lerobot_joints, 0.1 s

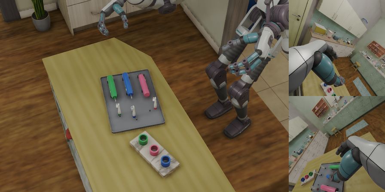R joints 47 33 6 121 60 -69 70, 726 -239 221, 26 89 -37, 93 -33 -13, 76, tips 22 10 153, 30 106 155, 6 106 154. L joints 71 66 4 129 48 -89 114, 659 429 520, 80 -45 -39, -48 -88 1, 75, tips 22 -10 153, 30 -106 155, 6 -106 154. Torso joints 410. Camera 1483 1081 1537, -36 -52 -77, -81 58 -1
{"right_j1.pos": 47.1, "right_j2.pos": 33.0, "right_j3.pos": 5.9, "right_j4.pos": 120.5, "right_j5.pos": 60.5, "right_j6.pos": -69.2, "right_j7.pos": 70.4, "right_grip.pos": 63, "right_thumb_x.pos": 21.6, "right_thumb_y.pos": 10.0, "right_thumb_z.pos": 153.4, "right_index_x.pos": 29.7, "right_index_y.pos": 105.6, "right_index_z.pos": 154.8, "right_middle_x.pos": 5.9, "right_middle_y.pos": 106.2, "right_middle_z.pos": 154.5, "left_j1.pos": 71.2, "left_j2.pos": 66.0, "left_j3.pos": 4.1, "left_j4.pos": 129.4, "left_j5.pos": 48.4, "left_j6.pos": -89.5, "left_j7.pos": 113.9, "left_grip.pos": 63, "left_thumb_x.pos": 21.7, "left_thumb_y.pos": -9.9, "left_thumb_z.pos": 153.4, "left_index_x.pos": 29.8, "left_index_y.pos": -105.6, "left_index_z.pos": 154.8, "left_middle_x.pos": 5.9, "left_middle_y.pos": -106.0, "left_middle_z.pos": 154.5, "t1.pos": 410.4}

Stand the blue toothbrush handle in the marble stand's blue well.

{"right_j1.pos": 52.4, "right_j2.pos": 35.3, "right_j3.pos": -0.3, "right_j4.pos": 117.1, "right_j5.pos": 62.7, "right_j6.pos": -73.6, "right_j7.pos": 66.7, "right_grip.pos": 48, "right_thumb_x.pos": 21.6, "right_thumb_y.pos": 19.9, "right_thumb_z.pos": 153.4, "right_index_x.pos": 29.7, "right_index_y.pos": 94.6, "right_index_z.pos": 154.8, "right_middle_x.pos": 5.9, "right_middle_y.pos": 95.1, "right_middle_z.pos": 154.5, "left_j1.pos": 62.0, "left_j2.pos": 65.3, "left_j3.pos": 10.0, "left_j4.pos": 126.1, "left_j5.pos": 50.6, "left_j6.pos": -82.8, "left_j7.pos": 105.5, "left_grip.pos": 48, "left_thumb_x.pos": 21.7, "left_thumb_y.pos": -19.9, "left_thumb_z.pos": 153.4, "left_index_x.pos": 29.8, "left_index_y.pos": -94.6, "left_index_z.pos": 154.8, "left_middle_x.pos": 6.0, "left_middle_y.pos": -95.0, "left_middle_z.pos": 154.5, "t1.pos": 410.4}
